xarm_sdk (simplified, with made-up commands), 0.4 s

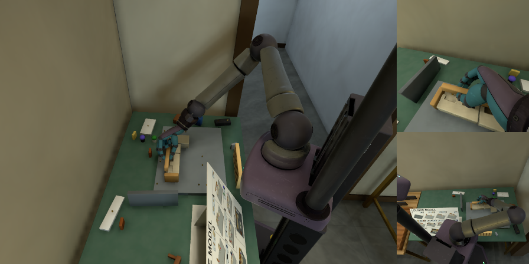R 482 52 90, -27 55 -79, 89 46 1, 10, tips 15 34 124, 23 59 125, 6 59 125, -10 42 56, -22 42 51. Base. Camera 75 635 889, 31 -66 -68, -89 -46 4
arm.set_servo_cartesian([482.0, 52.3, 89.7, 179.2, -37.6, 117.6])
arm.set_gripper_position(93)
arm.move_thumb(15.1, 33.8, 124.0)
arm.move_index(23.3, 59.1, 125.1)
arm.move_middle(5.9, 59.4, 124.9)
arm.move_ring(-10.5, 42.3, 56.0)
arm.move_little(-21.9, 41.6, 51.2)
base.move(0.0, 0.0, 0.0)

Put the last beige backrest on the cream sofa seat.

arm.set_servo_cartesian([482.3, 52.2, 79.5, 179.2, -37.6, 117.6])
arm.set_gripper_position(0)
arm.move_thumb(18.1, 56.6, 115.3)
arm.move_index(22.0, 47.4, 121.2)
arm.move_middle(5.4, 49.0, 120.1)
arm.move_ring(-10.7, 42.6, 55.7)
arm.move_little(-21.1, 40.8, 51.8)
